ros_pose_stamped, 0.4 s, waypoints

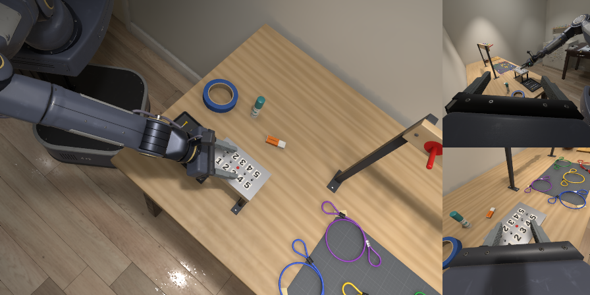R 579 -465 148, 84 6 -54, 7 -100 0, 60. L 404 95 389, 35 -93 -7, -92 -33 -23, 110. Camera 465 -758 899, 10 40 -91, 99 7 14
right_pose: {position: {x: 0.5787, y: -0.4653, z: 0.1483}, orientation: {x: -0.877, y: -0.030, z: -0.479, w: 0.016}}
right_gripper: {position: 0.0604}
left_pose: {position: {x: 0.4040, y: 0.0955, z: 0.3887}, orientation: {x: 0.550, y: -0.483, z: 0.602, w: 0.320}}
left_gripper: {position: 0.1100}

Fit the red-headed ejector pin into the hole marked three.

right_pose: {position: {x: 0.5418, y: -0.4675, z: 0.2011}, orientation: {x: -0.879, y: -0.029, z: -0.475, w: 0.016}}
left_pose: {position: {x: 0.4037, y: 0.0956, z: 0.3887}, orientation: {x: 0.549, y: -0.483, z: 0.602, w: 0.320}}
